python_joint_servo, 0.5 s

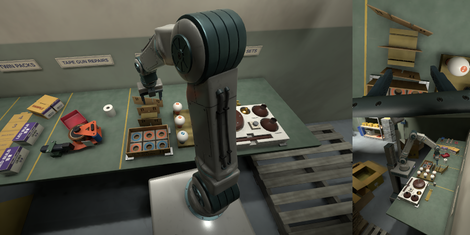R joints -12 18 7 109 -6 45 16, 528 145 166, 15 2 -99, 11 -99 0, 76. Torso joints 513. Base. Camera -3 134 668, 60 -13 -79, -22 -98 0
arm.servo_j([-0.216, 0.313, 0.119, 1.895, -0.099, 0.788, 0.285])
arm.gripper.move(0.076)
torso.move(0.513)
base.move(0.000, 0.000, 0.000)

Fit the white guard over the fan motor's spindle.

arm.servo_j([-0.407, 0.583, 0.123, 1.504, -0.111, 0.995, 0.460])
